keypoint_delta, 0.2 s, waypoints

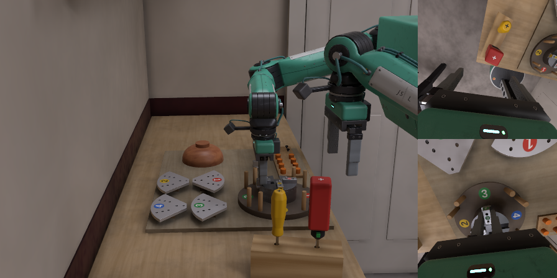R 137 552 1273, 0 100 1, 0 -1 100, 16. L 255 359 923, 0 100 0, -6 0 100, 110. Base. Camera 635, -1 32 95, 100 2 0

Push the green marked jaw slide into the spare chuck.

R508500499500500517500500485 L501500500499500500499499500 B500500500
